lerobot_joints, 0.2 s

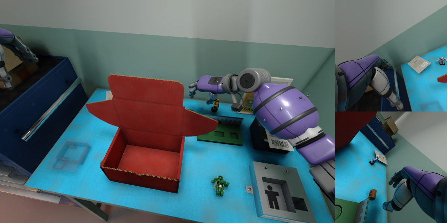R joints 54 38 -25 87 65 -54 -45, 606 -209 121, 37 1 -93, 56 80 23, 54, tips 15 12 124, 24 81 126, 6 81 125, -10 40 67. L joints 71 38 -8 100 43 -102 9, 564 316 320, 5 0 -100, -99 9 -5, 96, tips 15 12 123, 21 -106 124, 4 -106 125, -13 -107 122. Torso joints 469. Base. Head -8 47. Camera 147 -11 557, 68 -9 -73, -14 -99 0
{"right_j1.pos": 53.6, "right_j2.pos": 37.8, "right_j3.pos": -25.1, "right_j4.pos": 87.4, "right_j5.pos": 64.8, "right_j6.pos": -53.7, "right_j7.pos": -44.6, "right_grip.pos": 56, "right_thumb_x.pos": 15.0, "right_thumb_y.pos": 12.1, "right_thumb_z.pos": 124.3, "right_index_x.pos": 23.5, "right_index_y.pos": 81.1, "right_index_z.pos": 125.6, "right_middle_x.pos": 6.2, "right_middle_y.pos": 81.0, "right_middle_z.pos": 125.3, "right_ring_x.pos": -9.8, "right_ring_y.pos": 40.3, "right_ring_z.pos": 66.5, "left_j1.pos": 71.0, "left_j2.pos": 38.3, "left_j3.pos": -7.9, "left_j4.pos": 99.5, "left_j5.pos": 43.1, "left_j6.pos": -101.7, "left_j7.pos": 9.0, "left_grip.pos": 100, "left_thumb_x.pos": 15.0, "left_thumb_y.pos": 12.0, "left_thumb_z.pos": 123.1, "left_index_x.pos": 21.1, "left_index_y.pos": -105.7, "left_index_z.pos": 124.2, "left_middle_x.pos": 4.0, "left_middle_y.pos": -106.2, "left_middle_z.pos": 125.3, "left_ring_x.pos": -12.5, "left_ring_y.pos": -106.9, "left_ring_z.pos": 121.5, "t1.pos": 468.6, "forward.pos": 0.0, "left.pos": 0.0, "turn_left.pos": 0.0, "pan.pos": -8.0, "tilt.pos": 46.9}

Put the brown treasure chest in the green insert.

{"right_j1.pos": 58.7, "right_j2.pos": 34.5, "right_j3.pos": -29.2, "right_j4.pos": 78.0, "right_j5.pos": 70.0, "right_j6.pos": -57.2, "right_j7.pos": -56.6, "right_grip.pos": 56, "right_thumb_x.pos": 15.1, "right_thumb_y.pos": 11.9, "right_thumb_z.pos": 124.3, "right_index_x.pos": 23.5, "right_index_y.pos": 81.1, "right_index_z.pos": 125.6, "right_middle_x.pos": 6.1, "right_middle_y.pos": 80.7, "right_middle_z.pos": 124.9, "right_ring_x.pos": -9.8, "right_ring_y.pos": 40.4, "right_ring_z.pos": 66.8, "left_j1.pos": 71.0, "left_j2.pos": 38.3, "left_j3.pos": -7.8, "left_j4.pos": 99.5, "left_j5.pos": 43.2, "left_j6.pos": -101.7, "left_j7.pos": 9.0, "left_grip.pos": 100, "left_thumb_x.pos": 15.0, "left_thumb_y.pos": 12.0, "left_thumb_z.pos": 123.1, "left_index_x.pos": 21.1, "left_index_y.pos": -105.7, "left_index_z.pos": 124.2, "left_middle_x.pos": 4.0, "left_middle_y.pos": -106.2, "left_middle_z.pos": 125.3, "left_ring_x.pos": -12.6, "left_ring_y.pos": -106.9, "left_ring_z.pos": 121.5, "t1.pos": 468.6, "forward.pos": -0.2, "left.pos": 0.1, "turn_left.pos": 0.0, "pan.pos": -8.0, "tilt.pos": 46.9}
